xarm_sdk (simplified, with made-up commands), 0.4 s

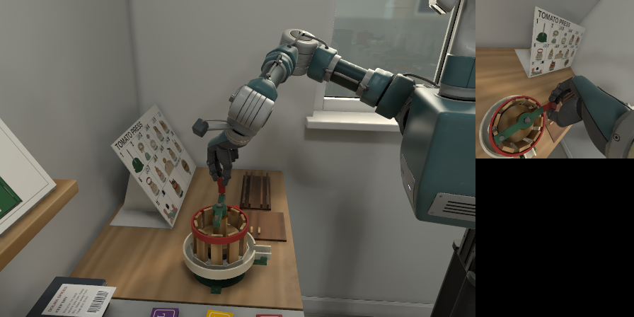R 506 3 233, -2 -1 -100, 71 -71 -1, 16, tips 16 31 124, 24 61 125, 7 63 125, -10 43 56, -22 42 51. Base. Camera 292 682 609, 23 -88 -42, -97 -26 2
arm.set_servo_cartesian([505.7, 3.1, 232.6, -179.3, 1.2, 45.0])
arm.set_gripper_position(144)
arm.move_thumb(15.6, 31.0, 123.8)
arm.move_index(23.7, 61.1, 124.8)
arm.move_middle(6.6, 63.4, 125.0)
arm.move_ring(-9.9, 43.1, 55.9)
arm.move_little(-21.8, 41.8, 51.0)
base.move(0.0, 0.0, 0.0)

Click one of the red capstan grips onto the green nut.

arm.set_servo_cartesian([505.5, 3.0, 220.8, -179.4, 1.4, 45.1])
arm.set_gripper_position(11)
arm.move_thumb(16.5, 43.1, 120.4)
arm.move_index(23.0, 56.2, 123.4)
arm.move_middle(6.2, 56.0, 122.1)
arm.move_ring(-10.1, 42.5, 56.1)
arm.move_little(-21.3, 41.4, 51.3)
base.move(0.0, 0.1, 0.0)
